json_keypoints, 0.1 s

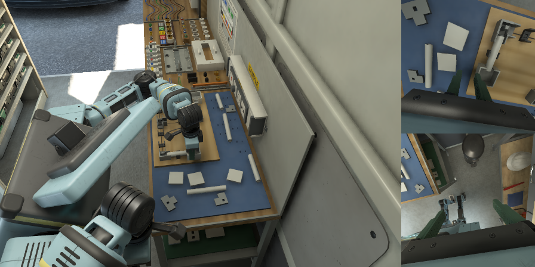R 331 -278 339, 0 0 -100, 0 -100 0, 110. L 488 201 102, 1 0 -100, -1 100 0, 28. Base. Camera 417 -559 1009, 10 69 -72, 99 -13 1
{"right": {"points": [331.0, -278.4, 459.1, 330.9, -213.5, 339.1, 331.0, -343.5, 339.1]}, "left": {"points": [487.4, 201.1, 221.7, 488.1, 225.5, 101.7, 488.8, 177.1, 101.7]}, "base": [0.0, 0.0, 0.000]}

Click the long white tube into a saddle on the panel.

{"right": {"points": [330.5, -278.3, 459.3, 330.5, -213.3, 339.3, 330.5, -343.3, 339.3]}, "left": {"points": [510.5, 157.4, 221.8, 511.4, 181.6, 101.8, 512.1, 133.1, 101.8]}, "base": [0.0, 0.2, 0.000]}
